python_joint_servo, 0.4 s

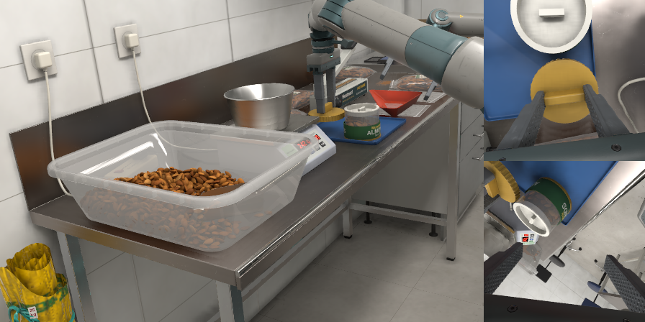R joints 88 52 -80 101 -45 64 -92, 575 -118 141, -13 81 -57, -77 -44 -46, 128. L joints 112 3 -123 54 -53 79 58, 751 33 88, 0 0 -100, -29 96 0, 60. Torso joints 584. Base. Camera -396 1210 508, 76 -56 -33, -61 -78 -10
right.servo_j([1.534, 0.906, -1.400, 1.763, -0.790, 1.111, -1.600])
right.gripper.move(0.128)
left.servo_j([1.951, 0.053, -2.149, 0.943, -0.932, 1.384, 1.007])
left.gripper.move(0.060)
torso.move(0.584)
base.move(0.000, 0.000, 0.000)

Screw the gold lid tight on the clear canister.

right.servo_j([1.370, 0.999, -1.384, 1.856, -0.676, 0.819, -1.551])
left.servo_j([2.063, 0.081, -2.116, 1.058, -0.897, 1.427, 1.080])
left.gripper.move(0.049)
torso.move(0.585)
